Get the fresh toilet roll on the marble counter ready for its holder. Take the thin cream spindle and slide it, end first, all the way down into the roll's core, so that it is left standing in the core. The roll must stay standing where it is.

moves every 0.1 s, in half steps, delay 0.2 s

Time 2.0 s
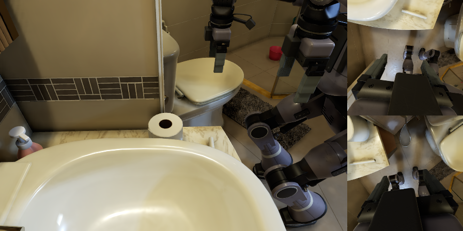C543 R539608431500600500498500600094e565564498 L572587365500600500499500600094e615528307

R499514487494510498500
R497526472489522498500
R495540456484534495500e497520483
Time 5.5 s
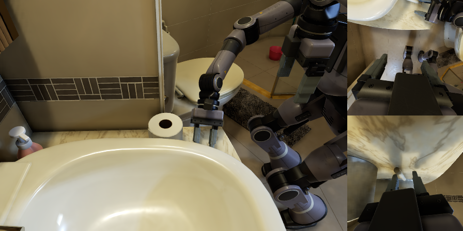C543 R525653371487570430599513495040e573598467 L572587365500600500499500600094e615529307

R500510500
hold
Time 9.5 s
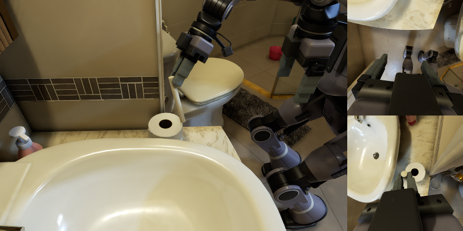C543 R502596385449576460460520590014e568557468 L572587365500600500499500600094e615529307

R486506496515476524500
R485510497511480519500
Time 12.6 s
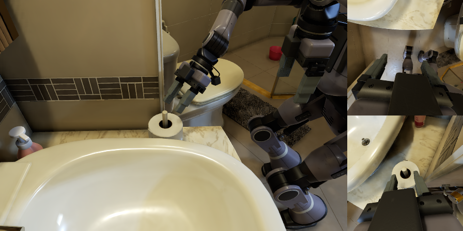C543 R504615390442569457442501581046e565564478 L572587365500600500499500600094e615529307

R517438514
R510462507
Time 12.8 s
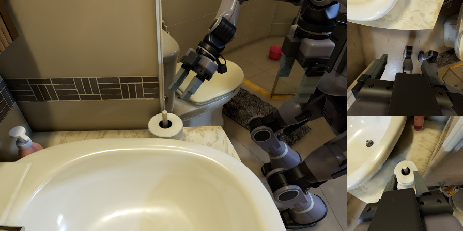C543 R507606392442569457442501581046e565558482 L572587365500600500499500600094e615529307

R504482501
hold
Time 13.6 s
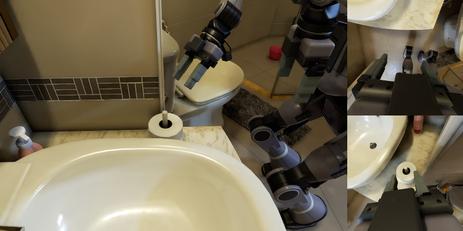C543 R508601393442569457441501581046e566555483 L572587365500600500499500600094e615529307

hold
hold
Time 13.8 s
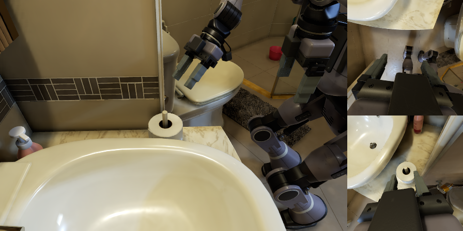C543 R508601393442569457441501581046e566555483 L572587365500600500499500600094e615529307

hold
hold
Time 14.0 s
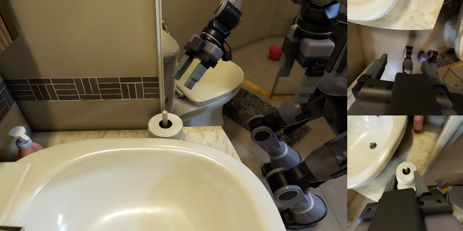C543 R508601393442569457441501581046e566555483 L572587365500600500499500600094e615529307

done
